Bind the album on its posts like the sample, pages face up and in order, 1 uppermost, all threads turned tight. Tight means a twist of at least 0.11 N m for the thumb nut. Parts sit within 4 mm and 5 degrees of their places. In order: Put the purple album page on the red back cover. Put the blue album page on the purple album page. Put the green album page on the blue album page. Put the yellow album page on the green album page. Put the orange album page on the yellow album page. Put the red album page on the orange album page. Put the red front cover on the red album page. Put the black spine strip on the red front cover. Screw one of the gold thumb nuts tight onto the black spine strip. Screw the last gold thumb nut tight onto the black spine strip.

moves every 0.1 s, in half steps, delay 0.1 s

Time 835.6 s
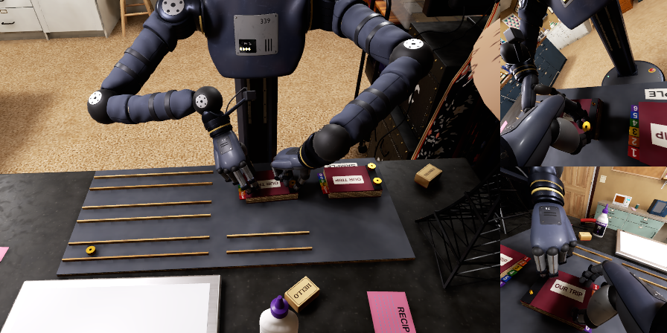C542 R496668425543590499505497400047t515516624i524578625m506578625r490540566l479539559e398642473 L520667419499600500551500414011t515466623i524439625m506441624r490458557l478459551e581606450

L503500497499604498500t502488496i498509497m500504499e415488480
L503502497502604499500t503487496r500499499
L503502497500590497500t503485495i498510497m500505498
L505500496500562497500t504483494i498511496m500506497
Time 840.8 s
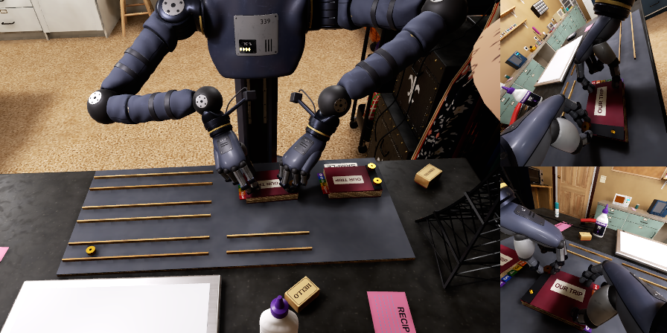C542 R496668425543590499505497400047t515516624i524578625m506578625r490540566l479539559e398642473 L521668420501600500583499556011t516466624i524439625m506440624r490460563l479461557e606585464

L500500497500556500500t501480492i498512496m500510496l500500498
L500500497500558500500r500500497l500500498
L499500498501562502500t500480492i497513495m499510496l500500498
L499500498501576502500r499499497l500499498
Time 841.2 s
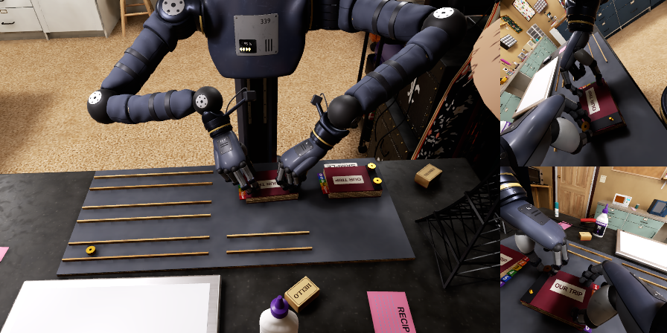C542 R496668425542591499505497400047t515516624i524578625m507578625r490540566l479539559e398642473 L521668420501600500599499517010t516465623i524439625m507441624r491460560l479460554e607598463

Rm498504502 L500502497500590500500t500482493i498511496m499509496l500499498e454540468
L500502497500598500500t500483494m500508497
L499500498500602500500t499484495r500499499l500499499e421520457
L499500498500606500500t499485495i498510497m500507497r500499499l500499499
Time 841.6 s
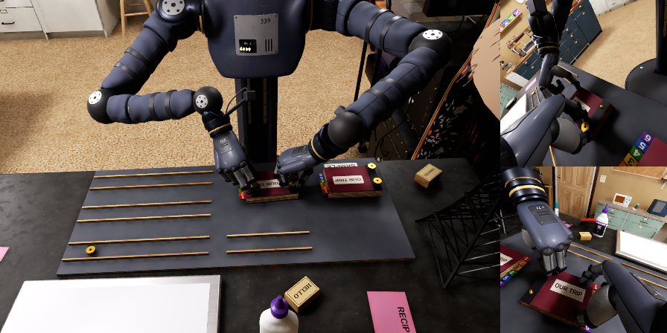C542 R496668425542591499505497400047t515516624i524578625m507578625r490540566l479539559e398642473 L521668420500600500587500451009t516465623i524440625m505441625r490459557l479459552e595606455

Rm497503503 L500500497500606500500t499486495i498508497m500506497e406506464
L500502497500606500500t499488496i498507498m500505498r500499499
L500502500499606498500t499490497i498506498m501504498e408492476
L500502500499604498500t499491497r500499499
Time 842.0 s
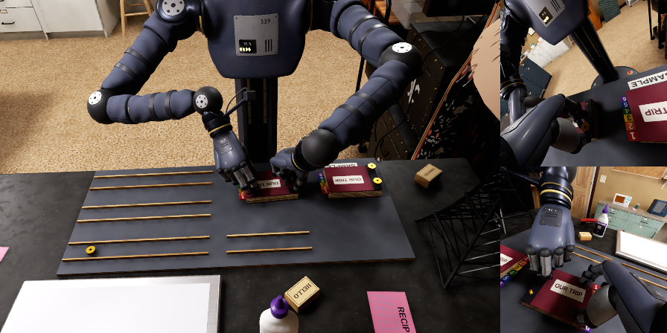C542 R496668425542591499505497400047t515516624i524578625m506578625r490540566l479539559e398642473 L521668419499600500535500406010t515465624i524440625m505441625r490458556l478458551e579607449

L500502497500602497500e433484492
Rm498504503 L502500499500580497500i499506498
L500500497499552498500t499489496
L502502496499526498500t500488496
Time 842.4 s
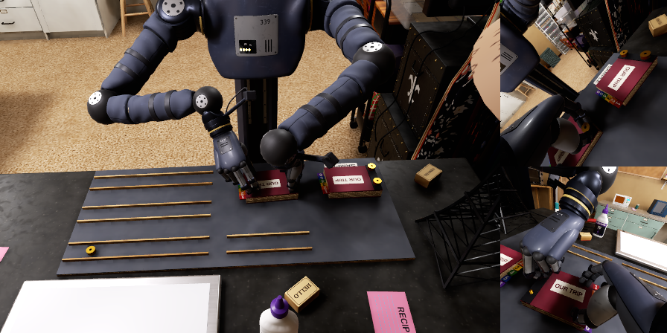C542 R496668425543590499505497400047t515516624i524578625m506578625r490540566l479539559e398642473 L521668420499600500461500408011t515467624i524440625m506441625r490457556l478458551e564604447

Lt500487496i499507498m499505498
L502500499t500485495i498508497m499507497
hold
Lt500488496i499506498m500505498
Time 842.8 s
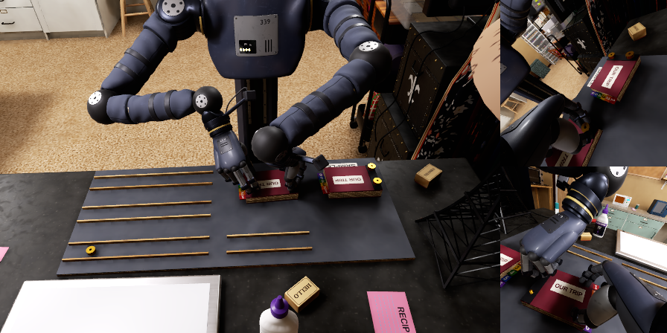C542 R496668425543590499505497400047t515516624i524578625m506578625r490540566l479539559e398642473 L521668420500600500454500411010t515466624i524440625m506441625r490457556l478458551e564604447

L500500497500498500500t500495499i500502500m500502500
Rm498504502 L500500497500490500500t500501500i501499500m500499500
L502500499500456500500t500502500i500498500m500498500
L502500499500416500500t500503500i500497500m500497500e542508503
